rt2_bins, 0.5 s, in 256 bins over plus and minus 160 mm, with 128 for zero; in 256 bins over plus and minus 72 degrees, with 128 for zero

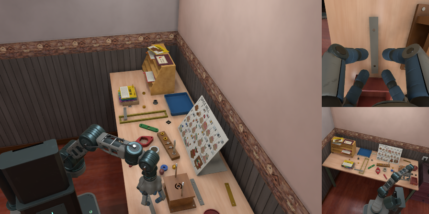R -375 -447 78, -1 -2 -100, -79 -61 2, 43, tips 0 -31 158, 31 0 158, 0 31 157, -31 0 157. Base. Camera -1043 -170 1184, 71 -34 -61, -42 -91 1

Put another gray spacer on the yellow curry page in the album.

0 126 130 127 129 127 129 186 128 128 128 128 128 128 128 128 128 128 128 128 128 128 128
